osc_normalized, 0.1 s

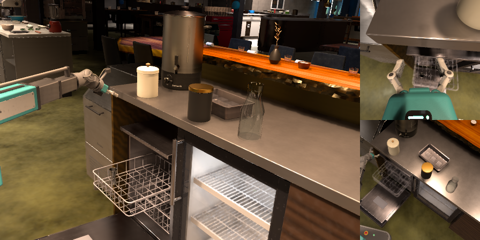R 898 42 804, 79 -23 -57, -27 -96 1, 63. Camera -474 -1012 1298, 85 40 -34, 45 -89 5

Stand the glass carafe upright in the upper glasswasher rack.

[0.000, 0.001, 0.060, 0.000, 0.000, 0.000, -0.80]
